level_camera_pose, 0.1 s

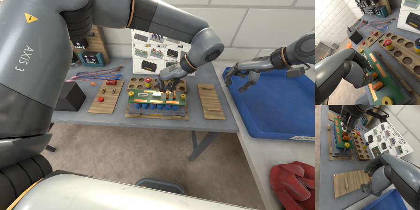R 318 322 356, 0 100 0, -67 0 74, 32, tips 16 22 123, 26 71 124, 6 71 124, -13 40 67. L 46 357 374, 0 100 -1, 99 0 -13, 13, tips 17 -32 123, 25 -62 125, 6 -61 124, -13 -40 64. Base. Head 9 52. Camera 496, 0 78 62, 100 0 0
R579581339500600500433500574032t500500500i500500500m500500500r500500500 L512589344500600499599500487013t500500500i500500500m500500500r500500500 B500500500 E500500

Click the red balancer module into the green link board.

R579581339500600500433500574033r500500499 L510589344500600499599500485023t500506500i500494500m500494500r500500502
